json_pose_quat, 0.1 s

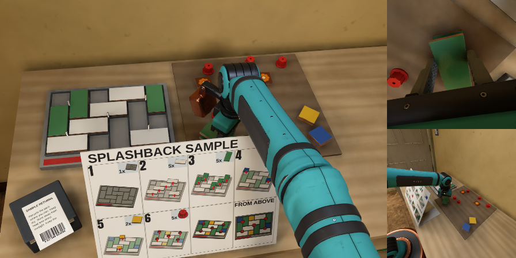R 618 -89 55, 0 0 -100, -58 82 0, 49. Base. Camera 111 231 884, 54 -24 -81, -32 -95 6
{"arm": {"position": [0.618, -0.089, 0.055], "rotation": [0.000, -0.304, 0.953, 0.002], "gripper": 0.049}, "base": [0.000, 0.000, 0.000]}

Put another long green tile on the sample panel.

{"arm": {"position": [0.619, -0.089, 0.083], "gripper": 0.040}}
